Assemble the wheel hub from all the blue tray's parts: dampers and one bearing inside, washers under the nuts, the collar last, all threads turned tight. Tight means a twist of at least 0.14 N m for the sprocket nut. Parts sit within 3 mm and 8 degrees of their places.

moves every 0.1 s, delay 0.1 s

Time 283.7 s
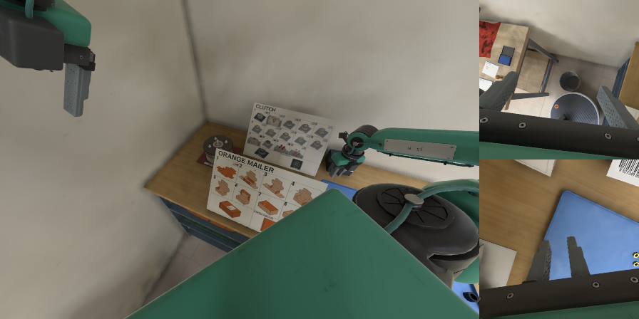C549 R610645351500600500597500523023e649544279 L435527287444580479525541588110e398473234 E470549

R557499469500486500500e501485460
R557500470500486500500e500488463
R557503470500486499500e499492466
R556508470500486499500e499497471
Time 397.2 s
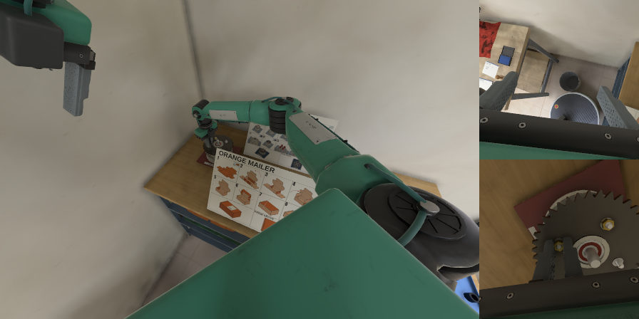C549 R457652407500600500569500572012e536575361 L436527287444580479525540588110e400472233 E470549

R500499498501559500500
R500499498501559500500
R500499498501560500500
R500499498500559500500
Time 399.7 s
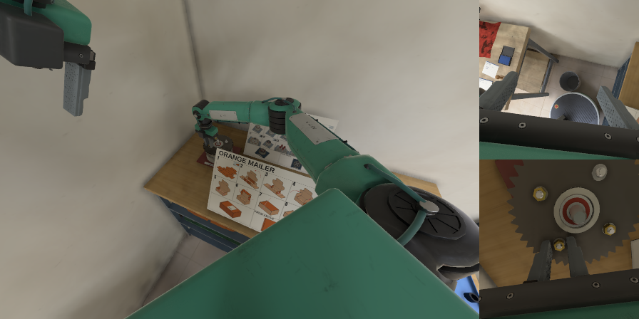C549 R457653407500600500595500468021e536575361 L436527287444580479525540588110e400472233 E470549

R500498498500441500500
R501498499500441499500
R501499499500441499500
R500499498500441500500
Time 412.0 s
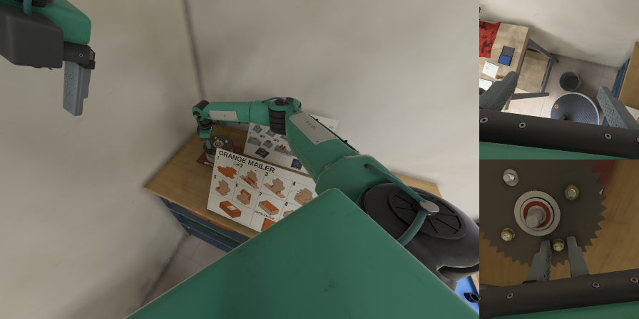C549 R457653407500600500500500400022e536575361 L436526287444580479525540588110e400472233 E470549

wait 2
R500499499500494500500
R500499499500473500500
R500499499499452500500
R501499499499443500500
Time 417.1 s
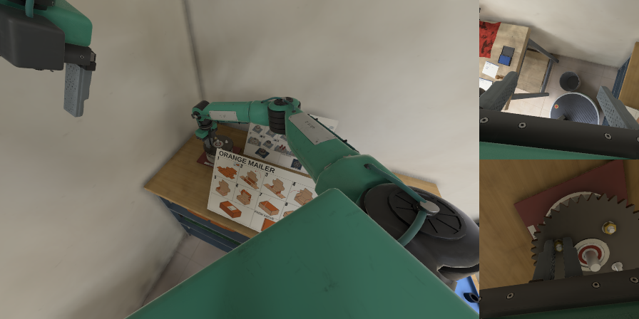C549 R457654407500600500571500570012e536575361 L436527287444580479525540588110e400472233 E470549

R500498499501556500500
R500498499501556500500
R500498499501546500500
R500498499501530500500
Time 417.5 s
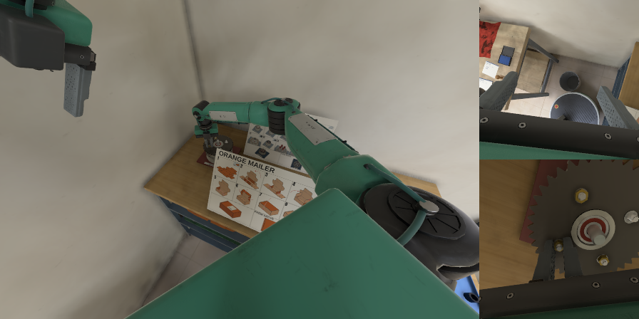C549 R457654407500600499600500501012e536576361 L436527287444580479525540588110e400472233 E470549

R500498499501521500500
R501498499501517500500
R501498499501517500500
R500498499501517500500
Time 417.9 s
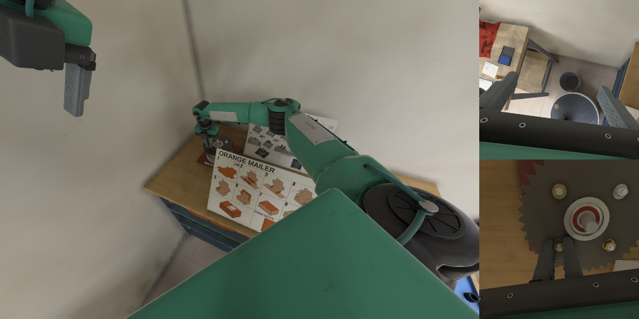C549 R457654407500600500596500473012e536576361 L436527287444580479525540588110e400472233 E470549

R500498498500517500500
R500498498500517500500
R500498498500518500500
R500498498501518500500
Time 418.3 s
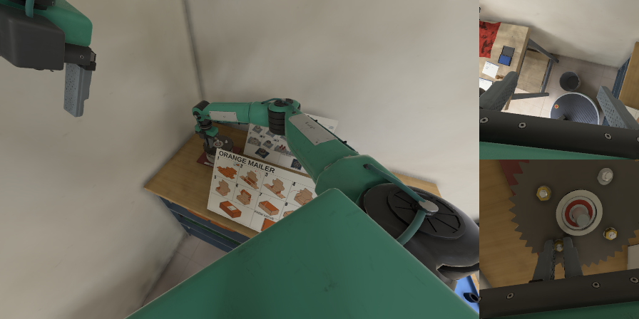C549 R457654407500600500586499449012e536576361 L436527287444580479525541588110e400472233 E470549

R500498498501518500500
R501498498500517501500
R500498498500496500500
hold
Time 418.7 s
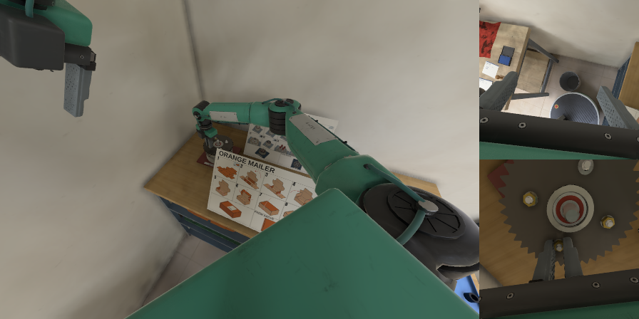C549 R457654407500600500578500437012e536576361 L436527287444580479525540588110e400472233 E470549

hold
hold
hold
R500498499500506500500
R500498499500512501500
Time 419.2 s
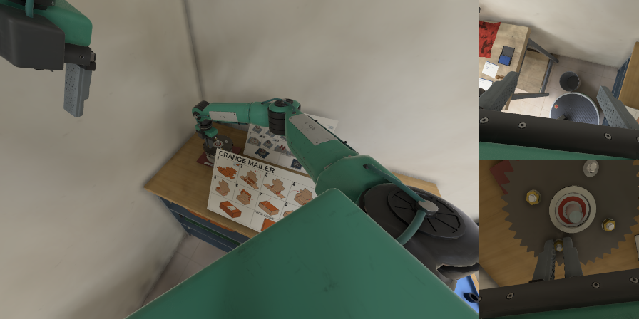C549 R457654407500600500579500438012e536576361 L436527287444580479525540588110e400472233 E470549

R500498498500510501500
hold
hold
R500498498500501500512
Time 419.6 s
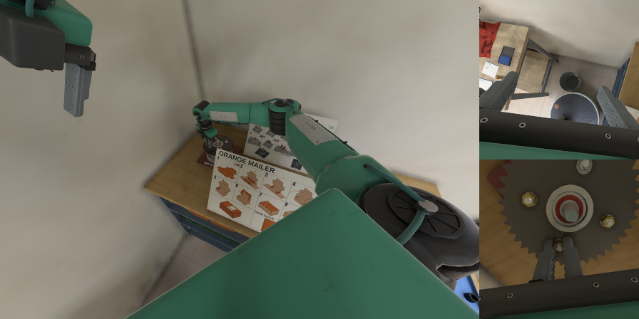C549 R457654407500600500573500432012e536576361 L436527287444580479525541588110e400472233 E470549

hold
hold
hold
hold
hold
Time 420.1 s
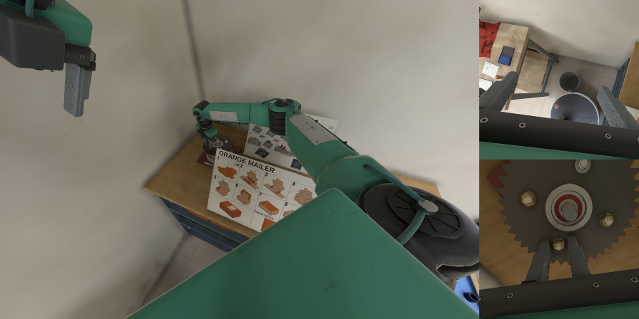C549 R457653407500600500573500432024e536576361 L436527287444580479525540588110e400472233 E470549

R501498498
R501491498
R503483498
R514476493500498500500
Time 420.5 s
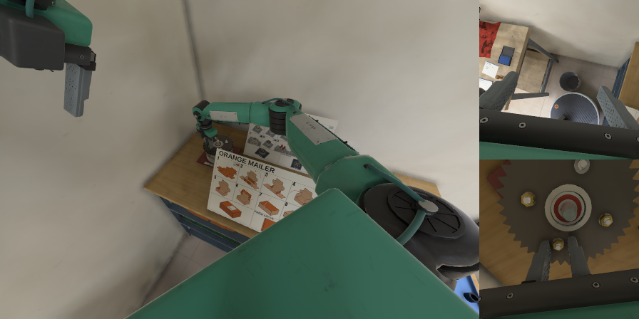C549 R457652407500600500573500431024e537576361 L436527287444580479525541588110e400472233 E470549

R529475487500495499500
R545483481500488500500
R557494476500481500500
R563500473499476500500
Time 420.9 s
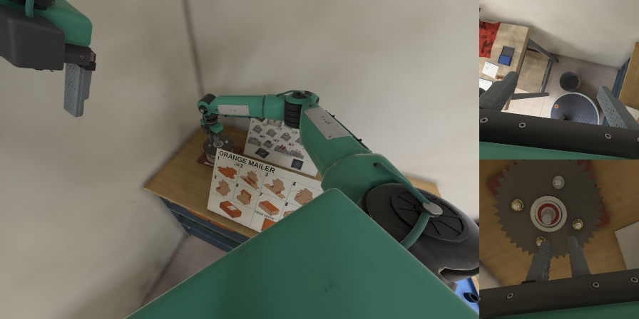C549 R472643402500600501581501441024e560570363 L436527287444580479525540588110e400472233 E470549

R563500473499474499500
R562500473499473499500
R561500473499474500500
R562500473499474500500e558493478
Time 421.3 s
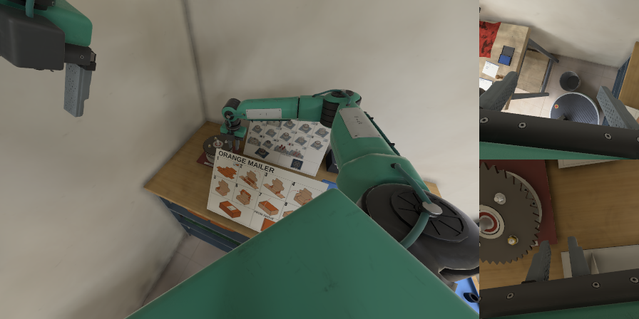C549 R498643391500600501597501475024e587568357 L435527287444580479525541588110e399472233 E470549

R562499473499474499500e555490475
R562499473499473499500
R561499473499474499500
R561499473500474500500
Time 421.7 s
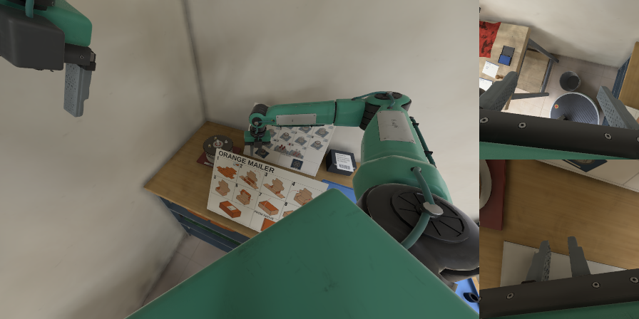C549 R521644382500600500600500509024e605565348 L435527287444580479525541588110e399472233 E470549

R561499473500474500500
R560499474499474500500
R560499474499474499500
R561499474500474499500
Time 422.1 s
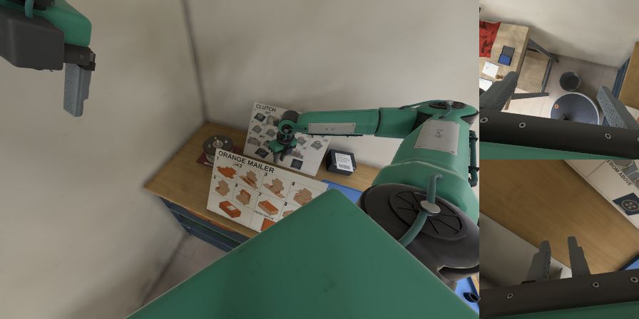C549 R547644371499600500589500546024e626561330 L435527287444580479525541588110e399473234 E470549

R560499474500474500500
R560499474500474500500
R560499474500475500500e525489444
R557499475499480500500e521491444
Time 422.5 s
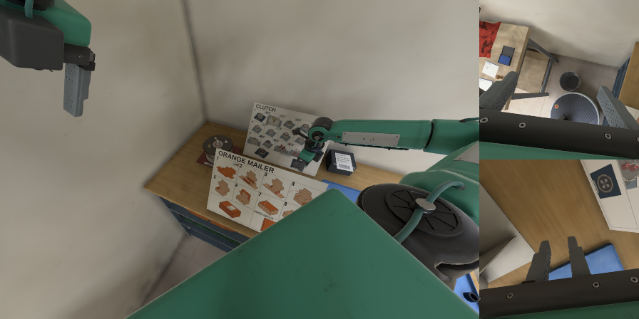C549 R573644361500600501565500576024e642556306 L435527287444580479525541588110e399473234 E470549

R550499478500486500500
R537499483500492499500
R522498490
R510499495
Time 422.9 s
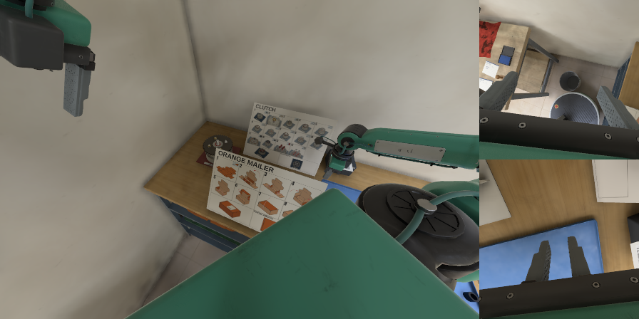C549 R594644353499600501546500589024e648552286 L435527287444580479525540588110e398473234 E470549

hold
hold
hold
B500500499
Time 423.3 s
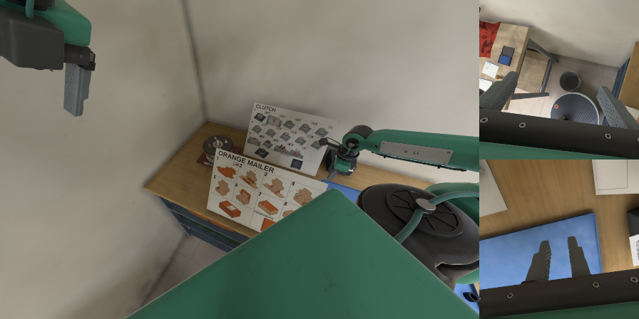C549 R597644351500600500546500589024e649551283 L435527287444580479525541588110e399473234 E470549

B500500489
B500500472
B500500454
B500500445
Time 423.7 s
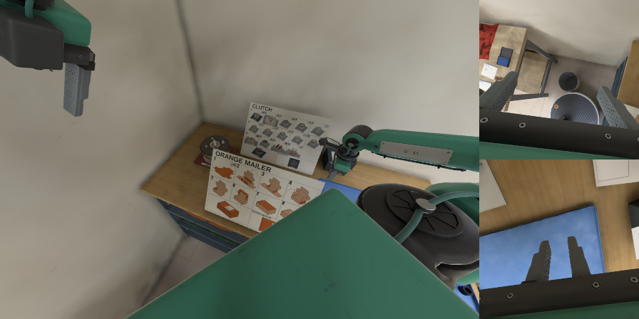C549 R597644352500600500546500589024e651551280 L435527287444580479525540588110e400473236 E470549

B500500447
B500500458
B500500474
hold
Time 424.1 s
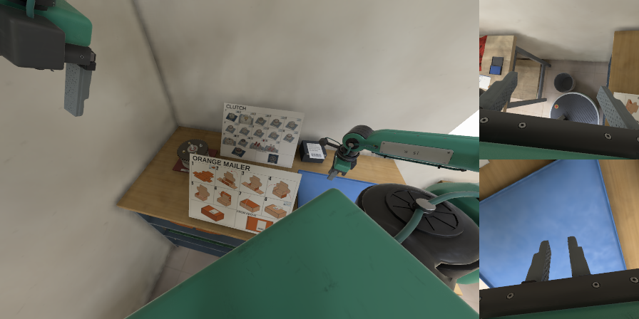C549 R597644351500600500546500589024e648551283 L435527287444580479525541588110e398473234 E470549

hold
hold
hold
hold
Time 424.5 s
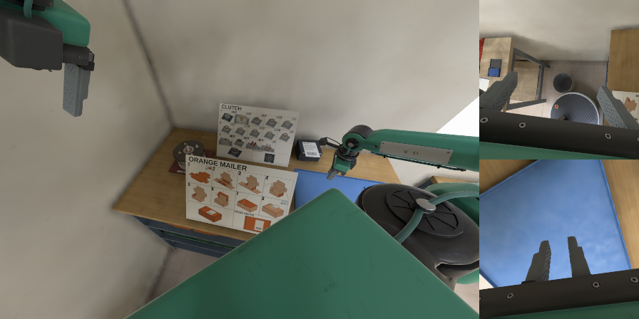C549 R597644352500600500546500589024e649551283 L435527287444580479525540588110e399473234 E470549

hold
hold
hold
R505499495
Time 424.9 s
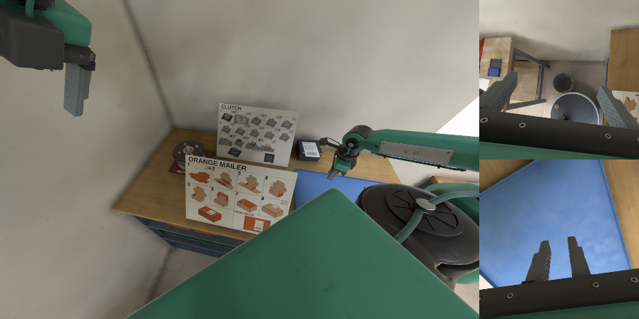C549 R597644351500600500546500589024e648551283 L435527287444580479525541588110e398473234 E470549

R513499490
R525499482500498500500
R535498475500497500500e503492464
R544498469500496500500e502489455
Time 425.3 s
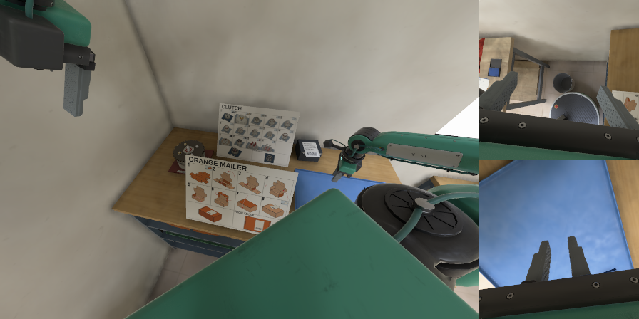C549 R603644348500600500545500589024e650549277 L435527287444580479525541588110e399473234 E470549

R549499466500494500500e500488451
R551501466500494500500e497487456
R550503466500494500500e495489461
R549509467500494500500e495493466
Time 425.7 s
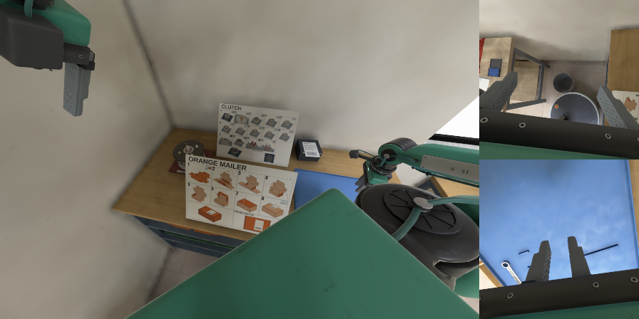C549 R623644335500600500538500592024e649544257 L435527287444580479525540588110e398473234 E470549

R548515467500494500500e495498472
R548518467500494499500e496501476
R547519468500494499500e497505481
R547522468500494500500e498504489
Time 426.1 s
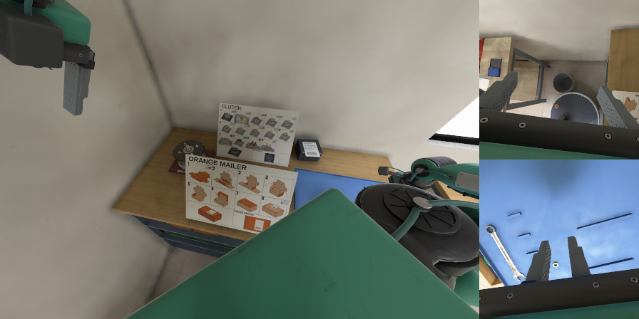C549 R644650321500600500530500595024e647542244 L435527288444580479525541588110e398473234 E470549

R543526470500494500500e500501501
R534530476500495499500
R524533483500496499500
R513528491
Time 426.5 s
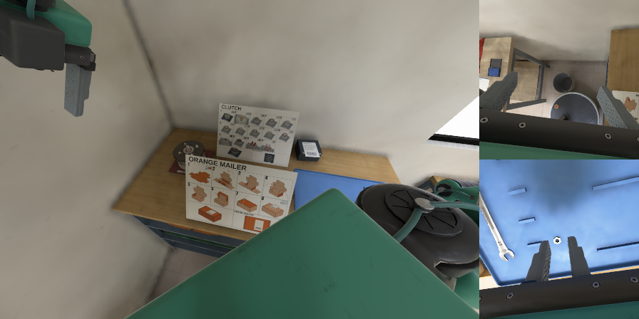C549 R663664309500600500521500598024e647546243 L435527288444580479525540588110e398473235 E470549

R505518496
R500508498
hold
hold
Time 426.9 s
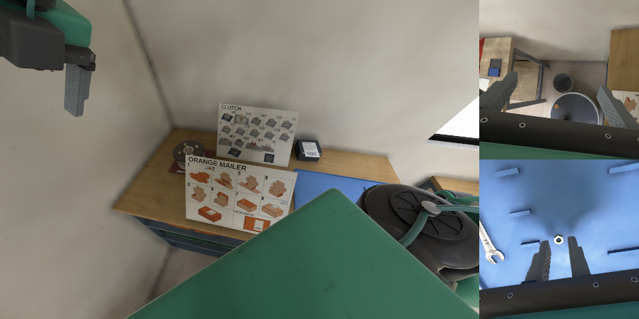C549 R666671307500600500520500598024e648549244 L435527288444580479525541588110e398473234 E470549

R500499499
hold
R501503499
R501506499
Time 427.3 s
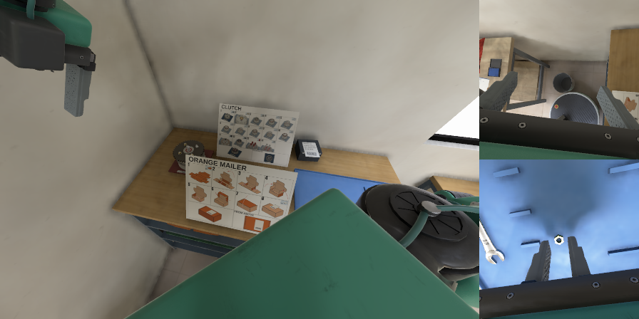C549 R666671308500600500520500598024e648549244 L435527288444580479525540588110e398473235 E470549

R501510498
R501512497e501511502
R501510498
R500506499
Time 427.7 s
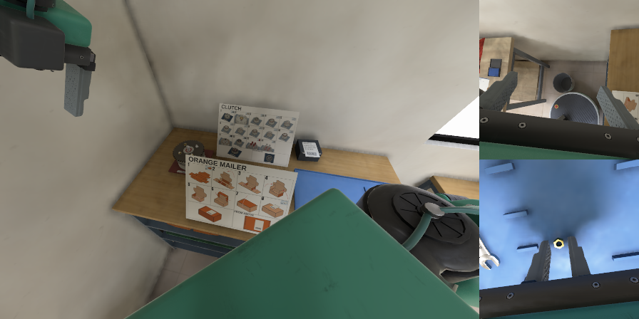C549 R667676307500600500520500598024e648552245 L435527288444580479525541588110e398473234 E470549

hold
R499500499
hold
hold
R500499499500500500484
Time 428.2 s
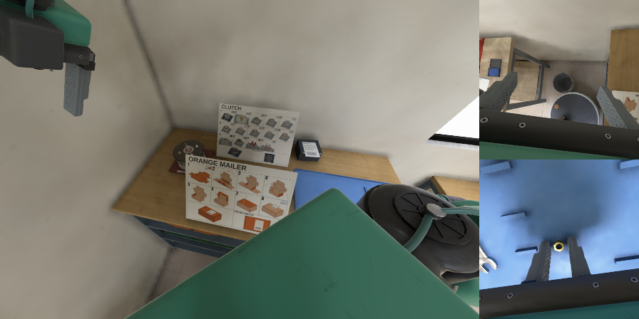C549 R667677307500600500520500598024e649554246 L435527288444580479525540588110e398473234 E470549

hold
hold
hold
R499498499
R499494499500500500495
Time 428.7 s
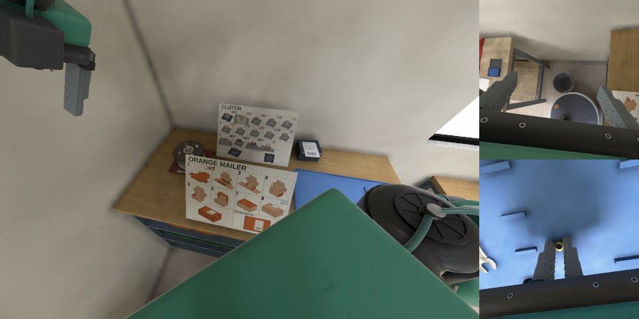C549 R667677307500600500520500598012e649553246 L435527288444580479525541588110e398473234 E470549

R500487499
R499473499
R497459501e495477486
R492447507e494473487
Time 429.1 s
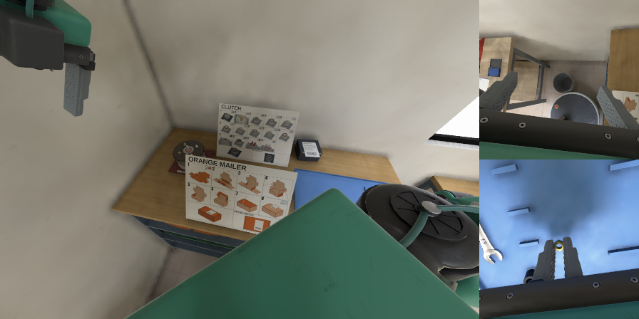C549 R666669307500600500520500598012e648549244 L435527288444580479525541588110e398473234 E470549

R485443515e494472492
R474449527e497475505
R465462537e500482515
R459477544500498500500e504492528
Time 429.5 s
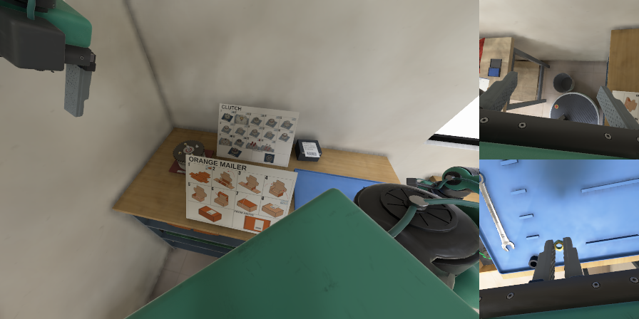C549 R656646319500600500520500598012e646536244 L435527288444580479525540588110e398473235 E470549

R456489548500496500500e507503537
R455496549501493501500e507507543
R455499548501489501500e506511545
R454499546500485500500e504514548
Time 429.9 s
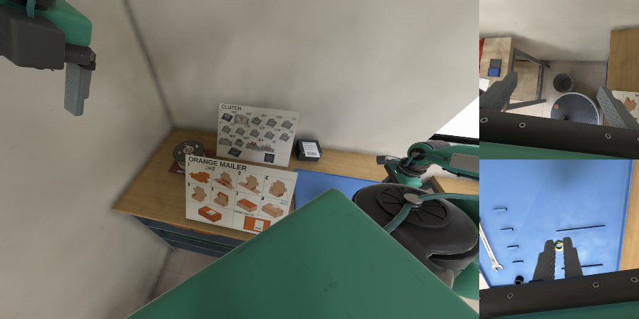C549 R640643336500600500512500599012e648536256 L435527288444580479525541588110e398473234 E470549

R452498546500483500500e502516549
R451499543501482500500e499517548
R448499542501481500500e496518550
R447499539500481500500e493519551
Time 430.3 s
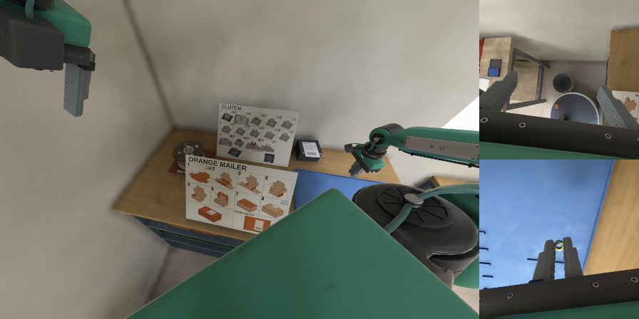C549 R619643356500600500487500599012e649543276 L435527287444580479525540588110e398473234 E470549

R445499536500481500500
R443499533501481500500
R441499530501482500500
R439498527500482501500
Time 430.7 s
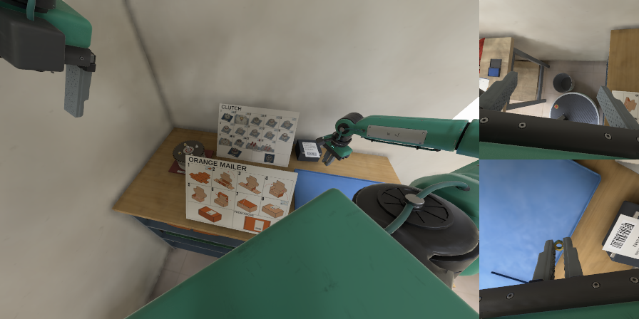C549 R595644371500600500460500591012e645551298 L435527287444580479525540588110e398473234 E470549

R438498524500481501500
R438499521501481500500
R437499518501481500500
R436499516500481500500
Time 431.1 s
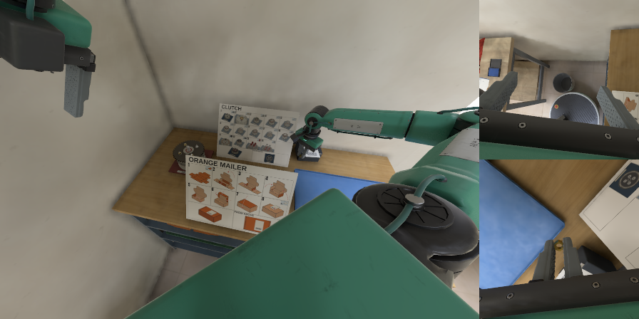C549 R569644382500600500436500577012e635559318 L435527287444580479525540588110e399473234 E470549

R435499513500482500500
R435498512501482500500e459514542
R436498511501482500500
R434498511500481500500
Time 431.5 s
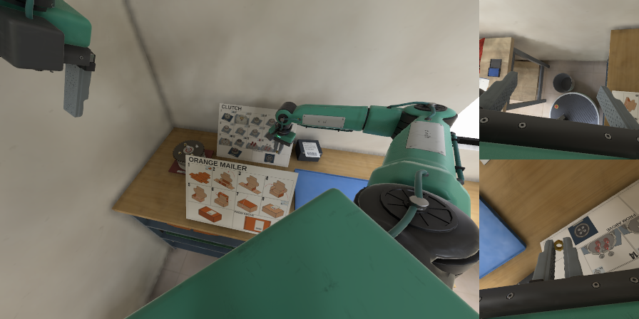C549 R538643389500600500415500553012e615567340 L435527287444580479525541588110e399473233 E470549

R434499511500481500500
R434499512501481501500
R435499511501482501500
R435499511500482500500e440505526
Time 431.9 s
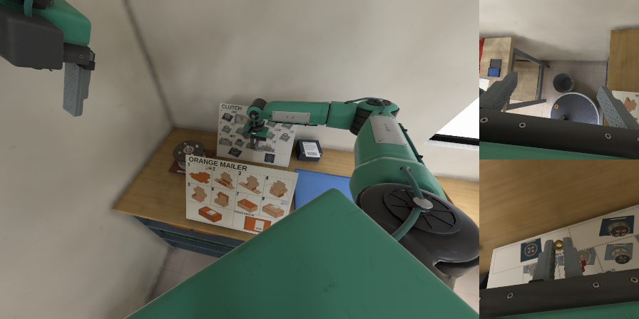C549 R513643393500600500405500531012e599571351 L435527287444580479525541588110e399472233 E470549

R435498511500481500500
R435498511501481500500
R435499511501481500500
R434499511501481500500
